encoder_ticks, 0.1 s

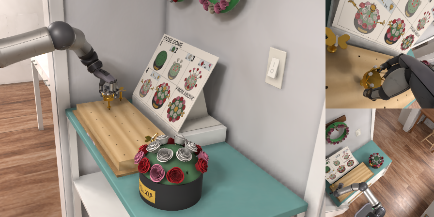R joints 108 10 58 85 -102 -80 121, 557 -12 947, 0 0 -100, 71 -71 -1, 31, tips 13 7 105, 13 65 105, 5 37 62, -9 34 56. Torso joints 798. Base. Camera 90 -1396 1503, 42 82 -39, 89 -45 3
3276,2160,2703,3014,883,1134,3422,31,13,7,105,13,65,105,5,37,62,-9,34,56,798,0,0,2048

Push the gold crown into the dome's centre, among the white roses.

3277,2161,2703,3015,883,1134,3422,14,13,13,104,13,58,105,5,37,61,-9,34,55,798,0,0,2048
